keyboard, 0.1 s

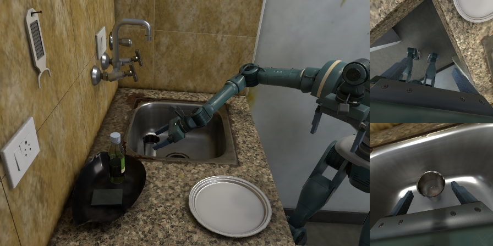R -64 761 1100, -81 59 1, 0 -1 100, 96. L 470 495 774, 0 100 0, -70 0 71, 110. Camera 1554, 4 52 85, 100 -7 0

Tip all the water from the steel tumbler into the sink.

R> a7 f8
